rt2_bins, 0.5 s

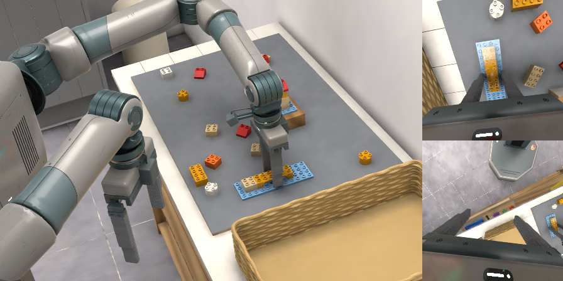R 494 -169 1039, 0 0 -100, 0 100 0, 128. L 615 302 774, 0 0 -100, -56 83 -1, 50. Base. Camera 967 -985 1931, -29 74 -61, 96 27 -13

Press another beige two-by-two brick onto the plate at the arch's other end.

0 128 128 128 128 128 128 0 126 130 147 128 128 128 154 128 128 128
